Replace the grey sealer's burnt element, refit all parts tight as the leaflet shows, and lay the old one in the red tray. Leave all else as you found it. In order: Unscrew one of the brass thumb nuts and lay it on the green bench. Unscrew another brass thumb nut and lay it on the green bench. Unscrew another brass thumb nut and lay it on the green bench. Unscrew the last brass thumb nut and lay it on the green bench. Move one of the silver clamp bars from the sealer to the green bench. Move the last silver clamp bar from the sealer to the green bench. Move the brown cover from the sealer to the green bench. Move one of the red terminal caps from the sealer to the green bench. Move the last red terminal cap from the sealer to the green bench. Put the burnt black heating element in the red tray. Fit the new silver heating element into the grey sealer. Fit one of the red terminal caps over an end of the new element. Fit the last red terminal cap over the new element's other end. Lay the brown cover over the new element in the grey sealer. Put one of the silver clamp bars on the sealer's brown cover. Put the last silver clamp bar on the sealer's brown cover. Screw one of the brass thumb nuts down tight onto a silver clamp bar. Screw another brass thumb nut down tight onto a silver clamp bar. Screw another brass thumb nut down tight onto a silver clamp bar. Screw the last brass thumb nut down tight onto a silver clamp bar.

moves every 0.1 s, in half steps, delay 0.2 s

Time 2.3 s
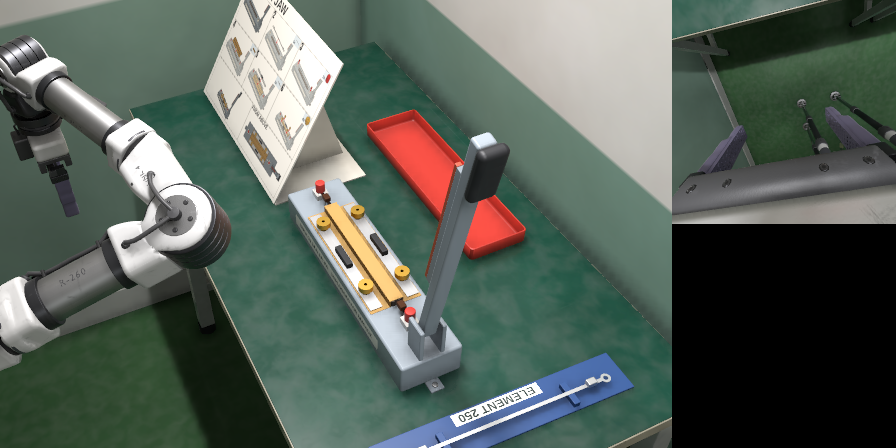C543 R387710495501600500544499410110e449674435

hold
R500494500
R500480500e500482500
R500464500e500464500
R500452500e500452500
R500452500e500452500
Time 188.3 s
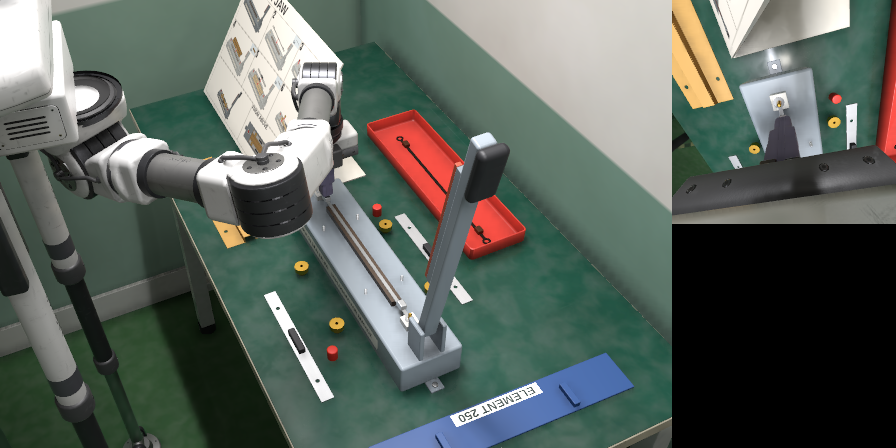C543 R489742526500600500591500541000e475666440

hold
hold
R502492501500498500527
R509484504500496500500
R530484510500492500500
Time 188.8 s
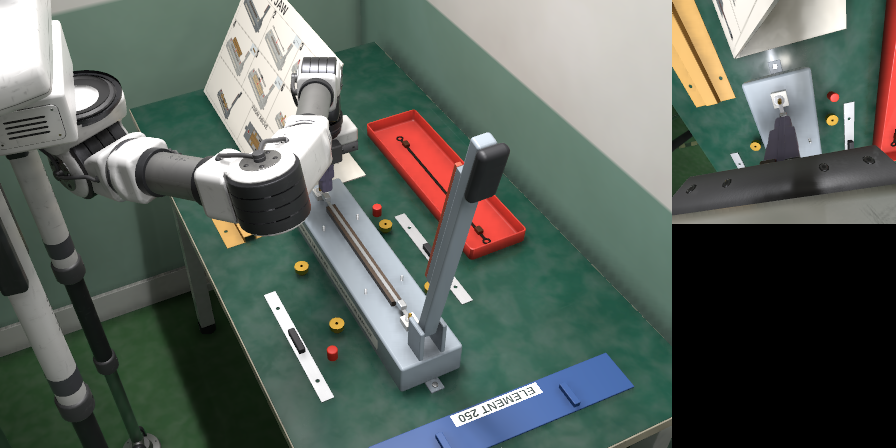C543 R489740526500600500591500541000e475665439

R555492518500490500500
R578502526500486500500
R587510529500484500500
R580534527500482500500
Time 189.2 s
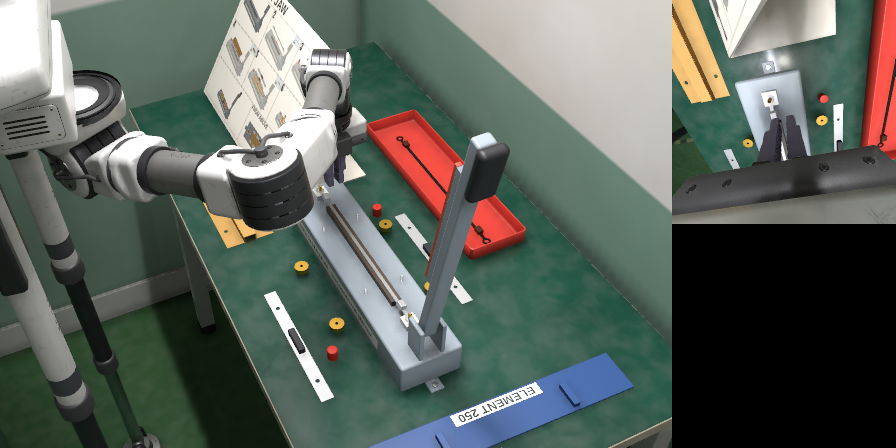C543 R495737528500600500589500546016e476664442

R565558523499480498500
R537574512499482498500e523552523
R514572506499486498500e512544507
R500554500502490499500
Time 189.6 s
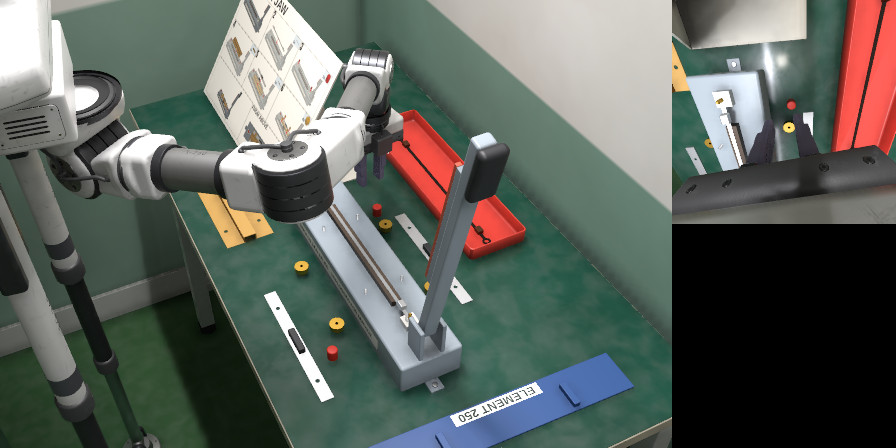C543 R511743534499600500583501556027e483670450

R500532500
R500514500
R500506500499500498500
hold
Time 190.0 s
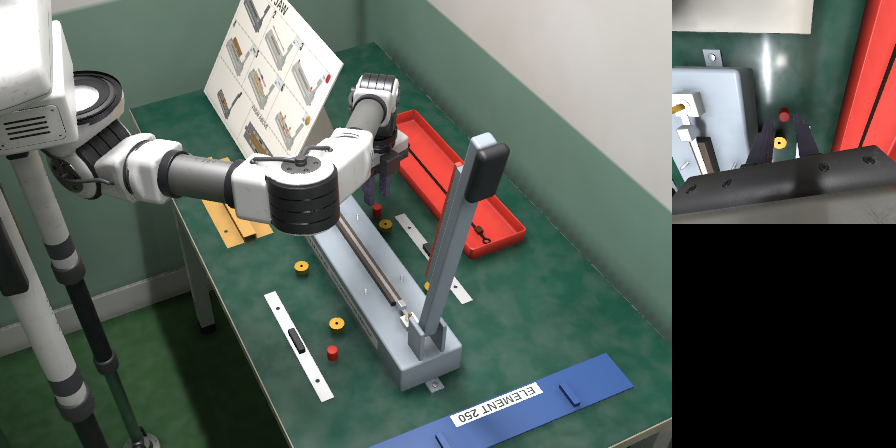C543 R513754534499600500578500562027e485677451

hold
hold
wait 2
R499512498
R501524498
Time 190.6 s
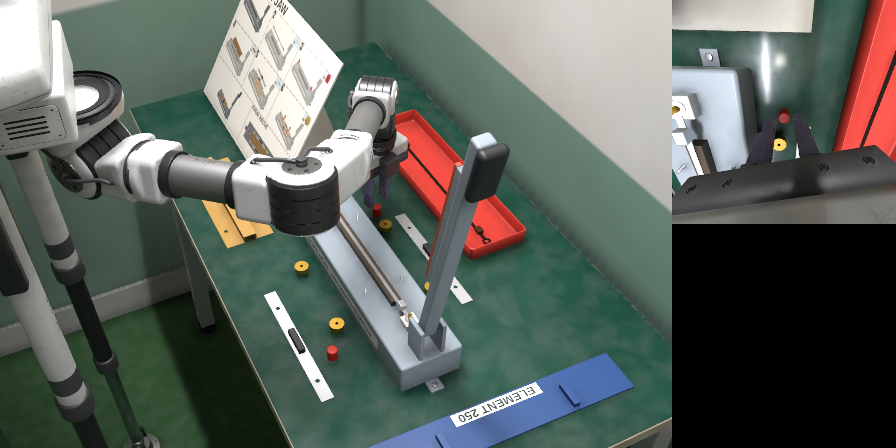C543 R513755535500600500578500562027e485677451

R501530498
R500528500
R500518500
hold
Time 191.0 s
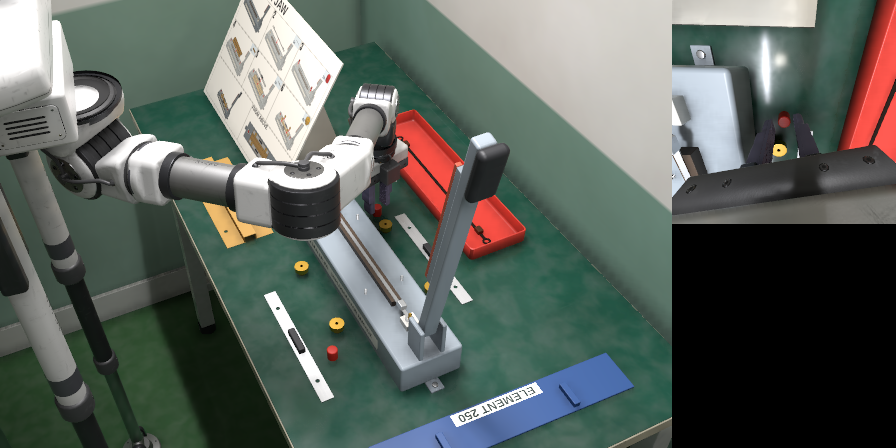C543 R513760534500600500578500562027e485679452

hold
R500500500500500500482
hold
hold
hold
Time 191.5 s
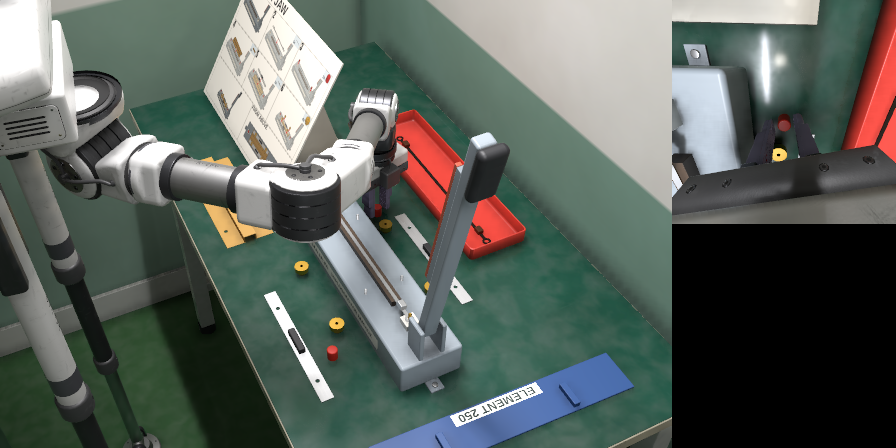C543 R513761534500600500578500562027e485680452

hold
hold
R500488500500500500493
R500472500
R500444500
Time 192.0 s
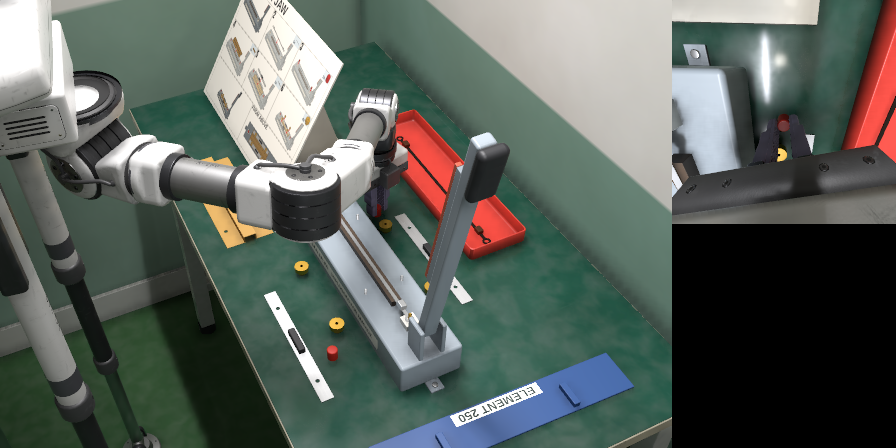C543 R513761534500600500578500562016e485680452

R498420499
R487402499
R468400499
R437426497
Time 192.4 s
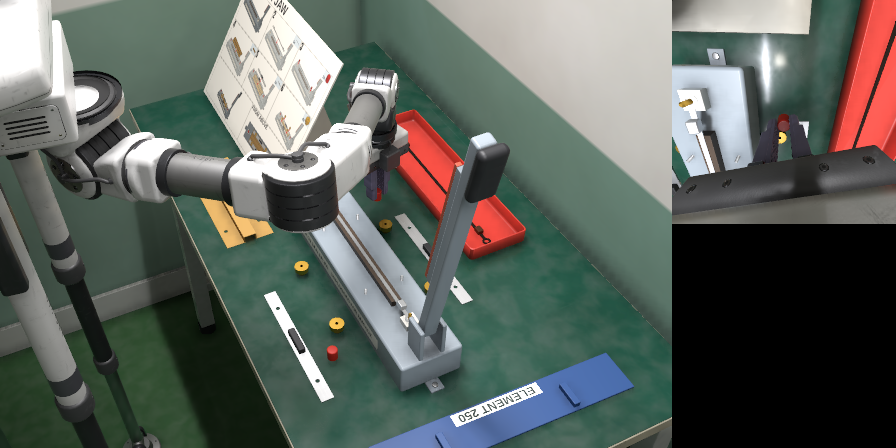C543 R512749534500600500578500562016e484675451

R407458493e478472475
R396484494
R407498493
R436508495
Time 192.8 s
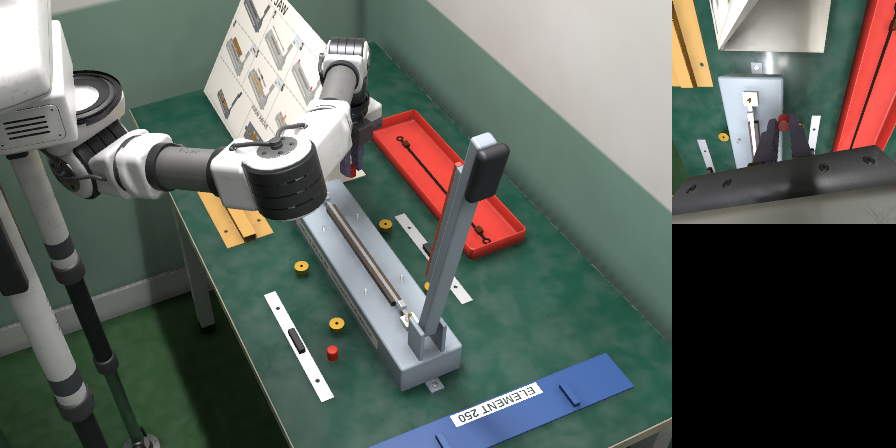C543 R498735533501600500578499562016e480666447

R464514498
R485512500
R496506501501500502500
hold
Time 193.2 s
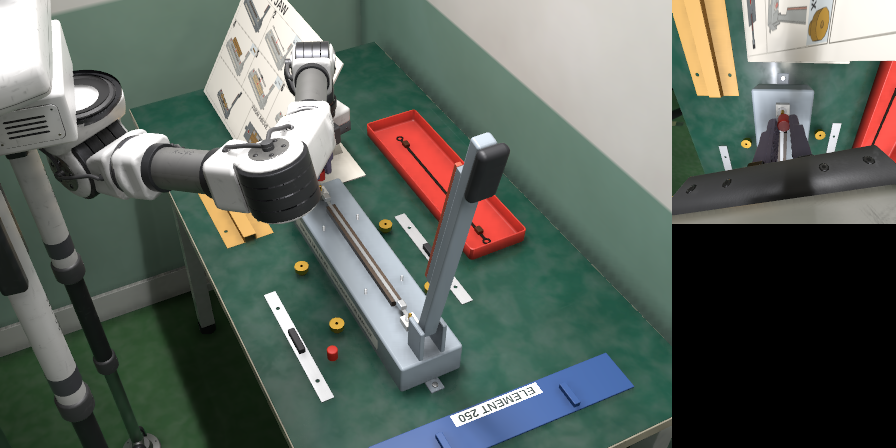C543 R487737532500600500578500562016e478664444

hold
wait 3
R499508498
R501516498
R501520498
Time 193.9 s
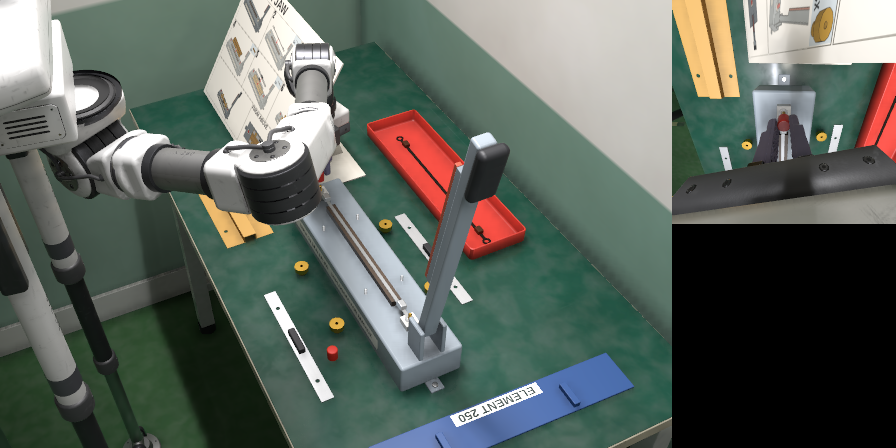C543 R486737532500600500578500562016e478665444

R500520500
R498518501
R500516500
R500516500
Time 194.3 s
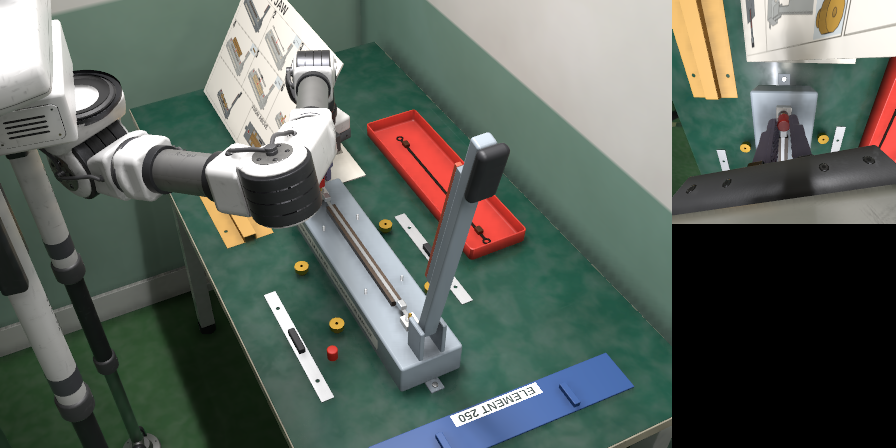C543 R487741532500600500578500562016e478666444

R500518500
R500518500
R500522500
R500524500
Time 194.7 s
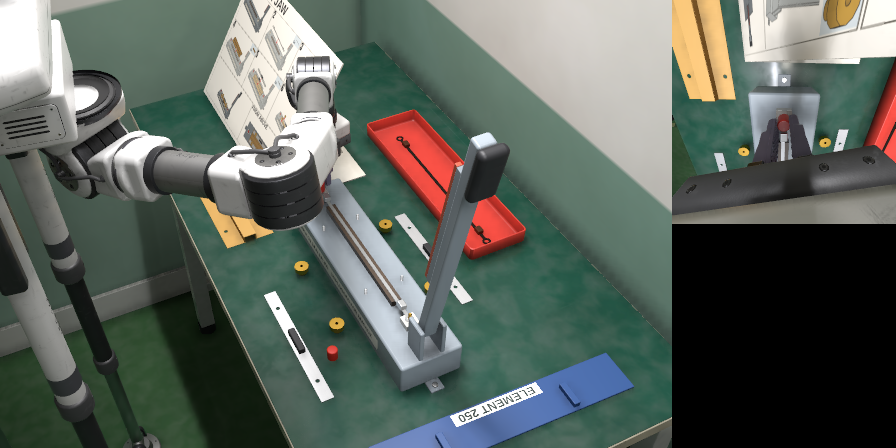C543 R487743532500600500578500562016e479667444

hold
hold
R500526500
R500528500
R500530500
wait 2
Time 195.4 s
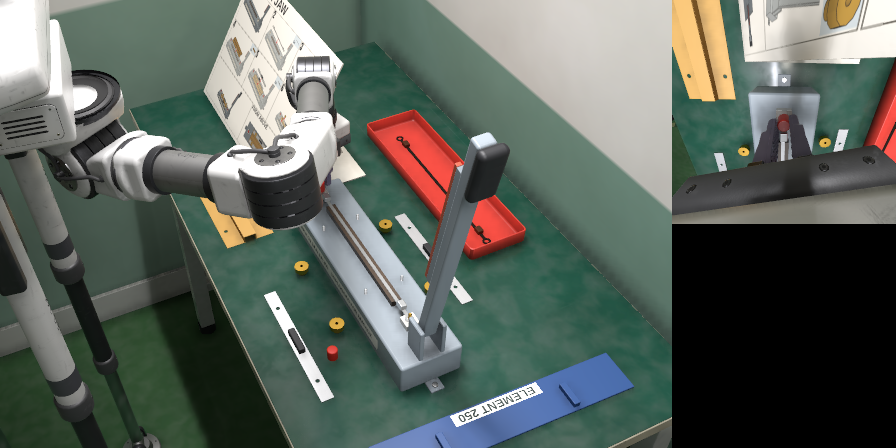C543 R487743532500600500578500563016e479667445

R500532500
R500534500
hold
hold
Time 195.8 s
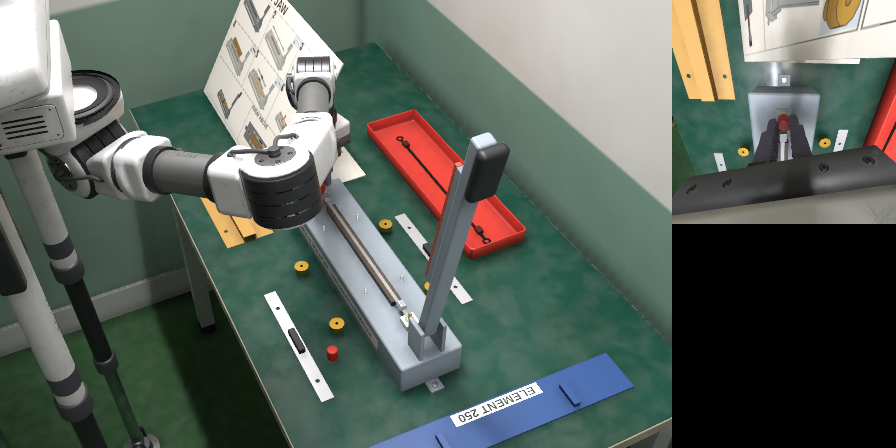C543 R487743532500600500578500563016e479667445

R498536499
R498538499
R498540499
hold
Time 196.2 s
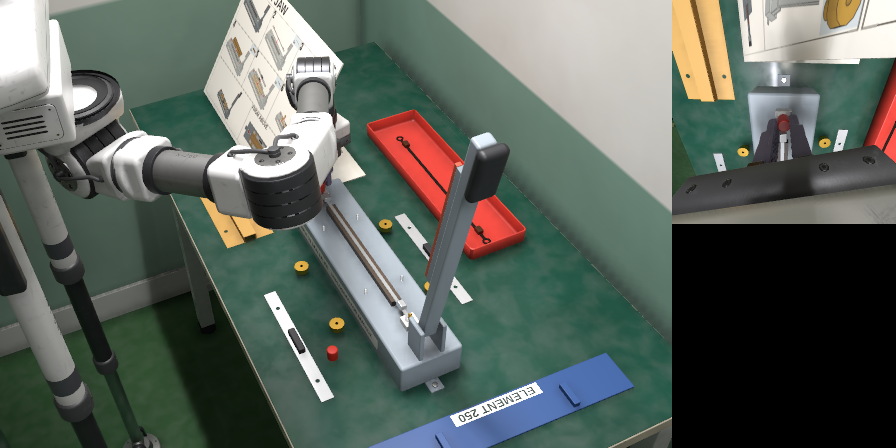C543 R487743532500600500578500563016e479667445

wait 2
R498530499
R498520499
R498510499
R498498499
